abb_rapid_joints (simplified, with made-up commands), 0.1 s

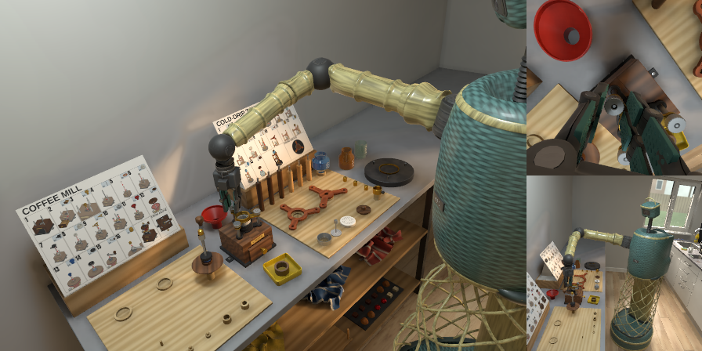R joints 101 51 69 97 -85 -76 150, 782 -307 171, 0 0 -100, -96 27 0, 28. Torso joints 710. Base. Camera 585 813 968, 6 -85 -52, -99 0 -11
MoveAbsJ [100.9,51.1,68.6,97.0,-84.9,-76.4,150.0], v10, fine, tool0;
g_MoveTo 28.0;
Set_torso [710.0];
Set_base [0.0,0.0,0.0];

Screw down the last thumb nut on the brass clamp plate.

MoveAbsJ [100.3,51.2,69.4,97.1,-85.2,-76.8,131.6], v40, fine, tool0;
g_MoveTo 38.1;
